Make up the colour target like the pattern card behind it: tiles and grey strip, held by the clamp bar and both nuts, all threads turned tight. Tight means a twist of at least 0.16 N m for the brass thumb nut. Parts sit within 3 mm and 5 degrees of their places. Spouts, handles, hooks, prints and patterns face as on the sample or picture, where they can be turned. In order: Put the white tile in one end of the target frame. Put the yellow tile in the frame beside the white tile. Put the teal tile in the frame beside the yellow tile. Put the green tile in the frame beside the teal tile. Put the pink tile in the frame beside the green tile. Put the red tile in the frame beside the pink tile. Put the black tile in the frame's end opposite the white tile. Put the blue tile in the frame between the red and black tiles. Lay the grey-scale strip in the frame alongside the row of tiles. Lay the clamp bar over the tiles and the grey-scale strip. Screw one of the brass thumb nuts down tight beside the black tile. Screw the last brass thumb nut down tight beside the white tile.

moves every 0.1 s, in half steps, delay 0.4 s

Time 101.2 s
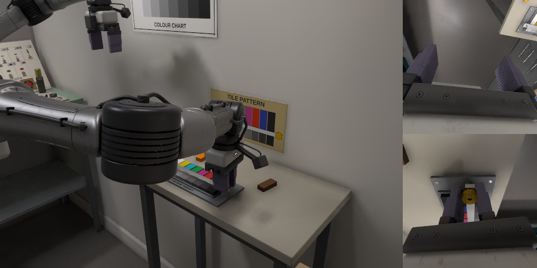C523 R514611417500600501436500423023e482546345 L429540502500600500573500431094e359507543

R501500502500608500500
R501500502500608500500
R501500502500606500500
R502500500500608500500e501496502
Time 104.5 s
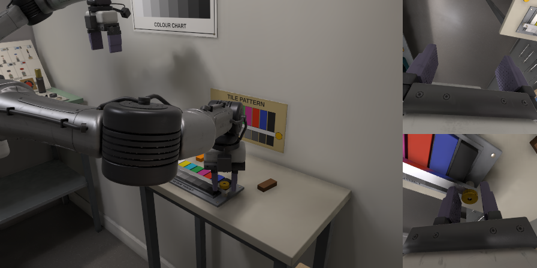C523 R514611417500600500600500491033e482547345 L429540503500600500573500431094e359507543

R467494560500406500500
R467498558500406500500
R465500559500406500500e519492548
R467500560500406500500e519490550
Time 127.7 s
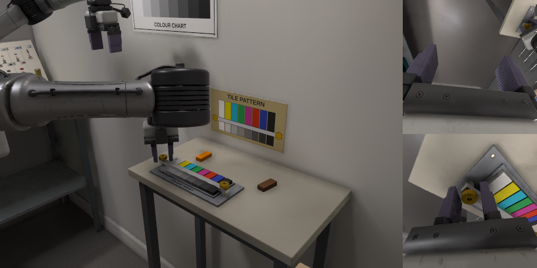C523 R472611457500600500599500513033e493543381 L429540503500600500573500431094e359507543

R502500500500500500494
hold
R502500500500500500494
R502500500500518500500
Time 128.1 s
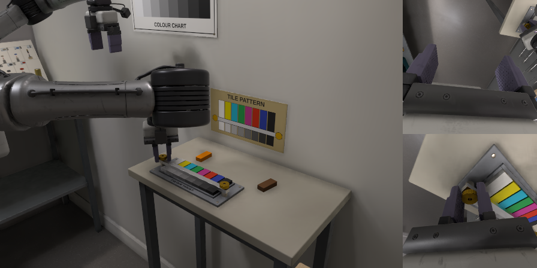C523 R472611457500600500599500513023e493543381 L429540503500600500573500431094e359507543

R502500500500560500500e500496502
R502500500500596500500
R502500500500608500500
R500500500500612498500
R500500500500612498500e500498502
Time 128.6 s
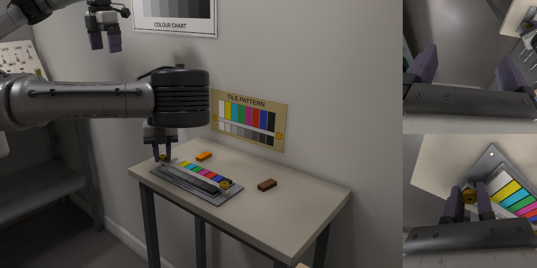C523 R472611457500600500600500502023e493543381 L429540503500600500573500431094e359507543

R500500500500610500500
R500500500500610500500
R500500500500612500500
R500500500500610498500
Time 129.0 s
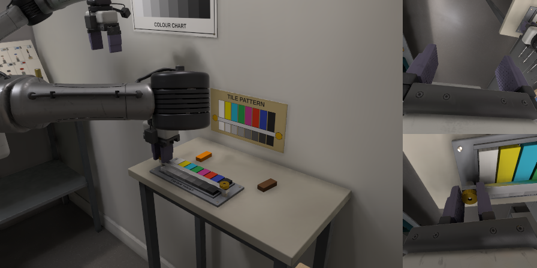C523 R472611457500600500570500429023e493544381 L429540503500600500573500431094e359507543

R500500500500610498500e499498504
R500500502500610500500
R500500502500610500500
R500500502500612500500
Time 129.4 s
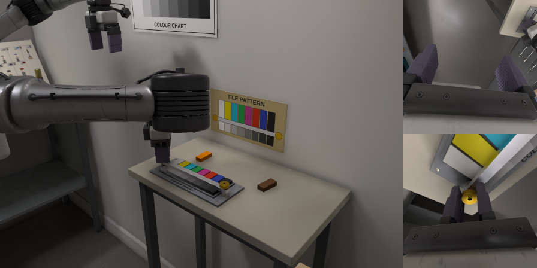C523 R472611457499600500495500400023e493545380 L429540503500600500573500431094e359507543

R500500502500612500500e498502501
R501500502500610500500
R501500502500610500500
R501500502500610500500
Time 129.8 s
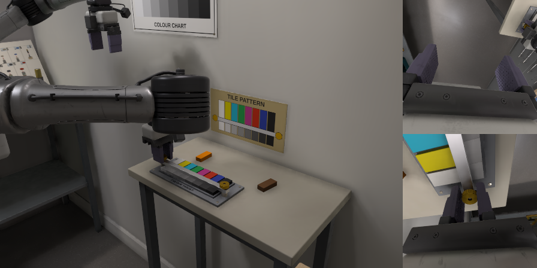C523 R472611457500600500423500436023e493545380 L429540502500600500573500431094e359507543

R501500502500610500500e502498500
R501500502500612498500
R501500502500612498500
R501500502500610498500
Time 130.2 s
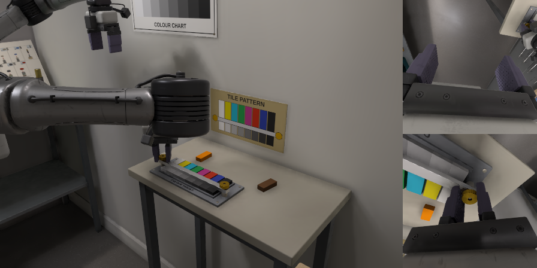C523 R472611457500600500401500514023e493546380 L429540502500600500573500431094e359507543

R501500502500604498500e500504498
R502500500500586498500
R502500500500572500500
R502500500500566500500
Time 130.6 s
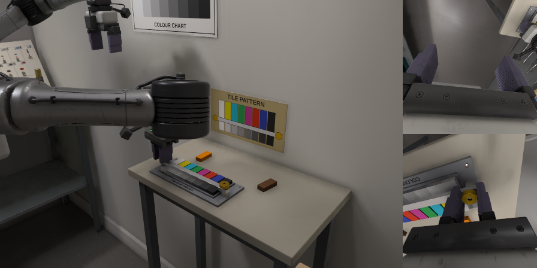C523 R472612457500600500444500583023e493547380 L429540502500600500573500431094e359507543

R502500500500566498500e500498502 Le500500498
R502500500500566498500
R502500500500564500500
R502500500500564500500
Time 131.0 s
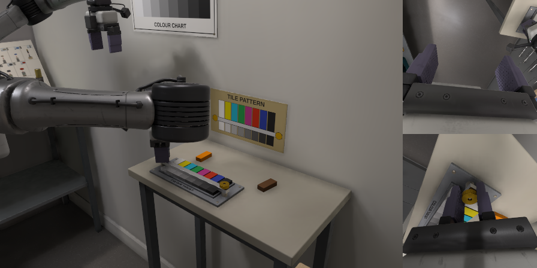C523 R472612457500600500503500600023e493548379 L429540503500600500573500431094e359507543

R502500500500566500500
R502500500500568500500e500500502
R500500502500558500500
R500500502500532498500
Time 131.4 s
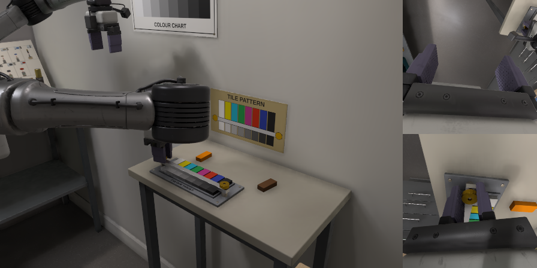C523 R472612457500600500549500587023e493549379 L429540503500600500573500431094e359507543

hold
hold
R502500500500502500500
hold
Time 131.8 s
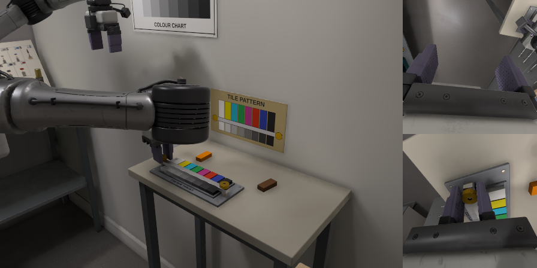C523 R472612457500600500580500560023e492549379 L429540502500600500573500431094e359507543

R502500500500506500492
R502500500500514500500
R501500502500520500500
R501500502500516500500
R501500502500512500500
R500500502500510500500e500510500
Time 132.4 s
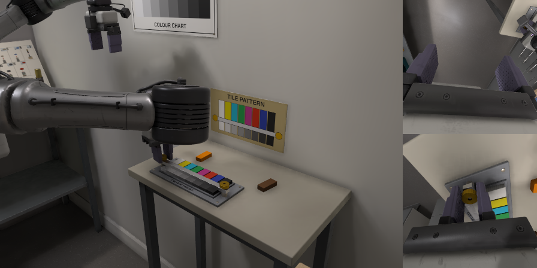C523 R472612457500600500582500557023e493549379 L429540502500600500573500431094e359507543

R494500509e497554497
R493498513502506500500e490592498
R496498507502510500500e482606489
R500500502502510500500e481588487
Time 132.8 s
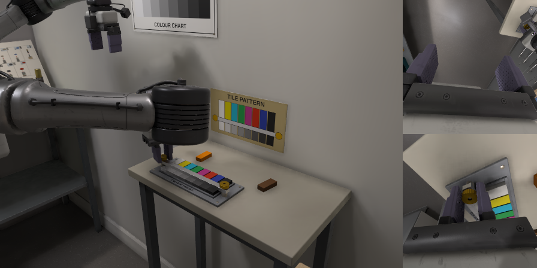C523 R472612457500600499587500549023e493550379 L429540502500600500573500431094e359507543

R502500500
hold
hold
R502500500502502500510
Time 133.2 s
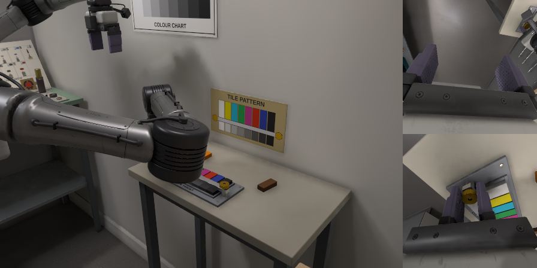C523 R472612457501600499590500544023e490565378 L429540502500600500573500431094e359507543

hold
hold
R500500500500500500500
hold
R498486500
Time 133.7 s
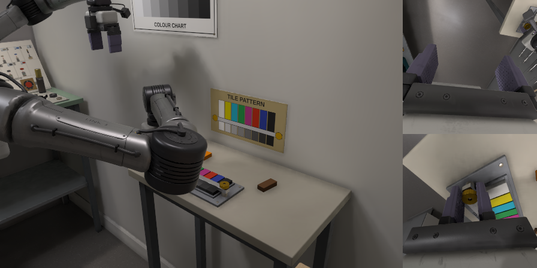C523 R472612457500600500590500543023e489570377 L429540503500600500573500431094e359507543

R500464500
R503442503500492500500
R507430506500480500500
R512428511500466500500
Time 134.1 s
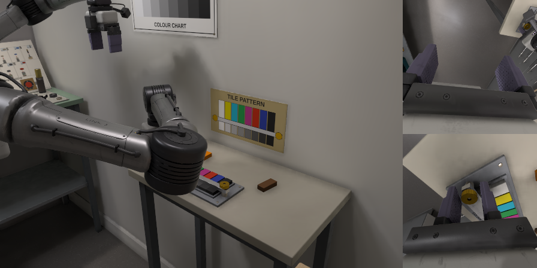C523 R472612457500600500590500543033e489570377 L429540503500600500573500431094e359507543

R515432516500454500500
R514438518500448500500
R515442516500446500500e508464518
R513452514500454500500e507460512
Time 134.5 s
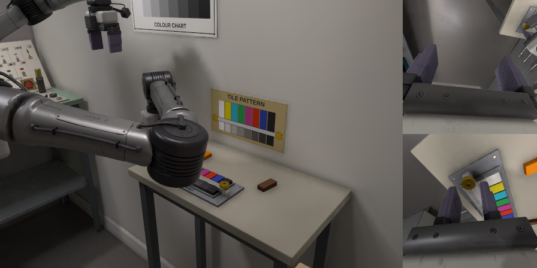C523 R473600457500600500587500549033e490566378 L429540503500600500573500431094e359507543

R512464511500466500500e505462514
R507480506500480500500e502478507
Re500490500
R500500500
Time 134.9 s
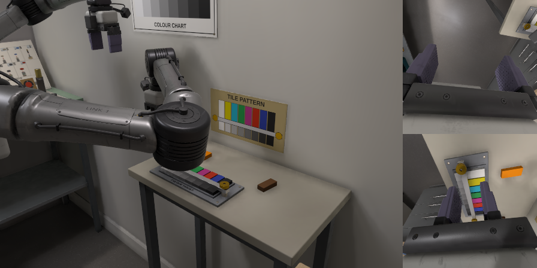C523 R476587461500600500563500577033e492560383 L429540503500600500573500431094e359507543

hold
hold
hold
hold
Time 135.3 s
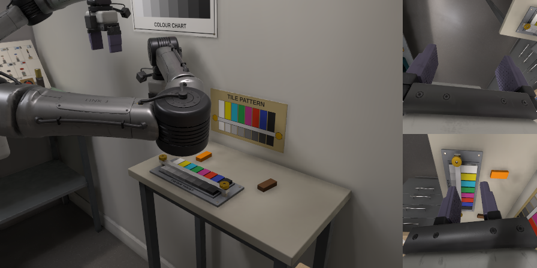C523 R477581462500600500549500587033e493555384 L429539503500600500573500431094e359507543

hold
hold
hold
hold
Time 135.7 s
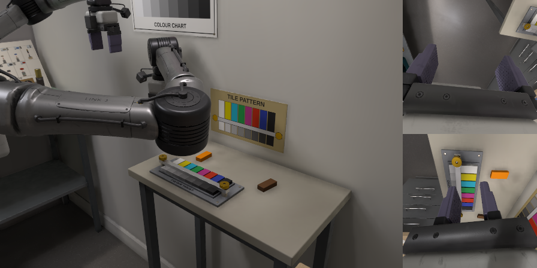C523 R477581462500600500550499587033e493554384 L429540503500600500573500431094e359507543

hold
hold
hold
hold
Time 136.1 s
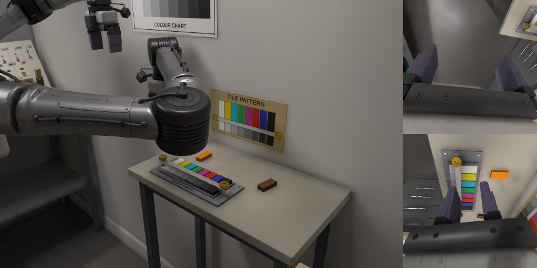C523 R477581462500600500550499587033e493554384 L429540503500600500573500431094e359507543

hold
hold
hold
hold
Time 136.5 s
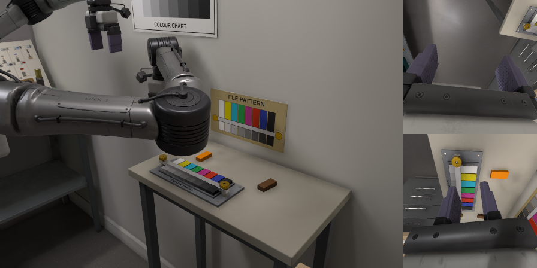C523 R477581462500600500550499587033e493554384 L429540503500600500573500431094e359507543

done
